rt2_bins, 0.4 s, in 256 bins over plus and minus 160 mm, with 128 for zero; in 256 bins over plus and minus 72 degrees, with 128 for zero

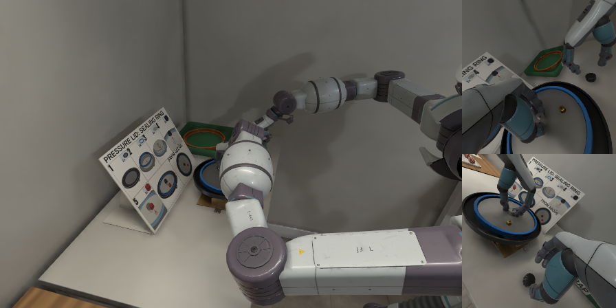R 700 -433 71, 0 0 -100, 90 43 0, 50, tips 22 23 153, 34 93 154, 9 93 155. L 751 -212 91, 1 -2 -100, -82 57 -2, 16, tips 21 -40 153, 34 -78 155, 8 -75 154. Camera 485 671 730, 24 -82 -52, -95 -30 5

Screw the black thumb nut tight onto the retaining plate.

0 127 129 107 128 128 128 148 128 128 128 128 128 128 128 128 128 129 128 128 128 128 127 249 126 144 133 129 120 130 128 121 131
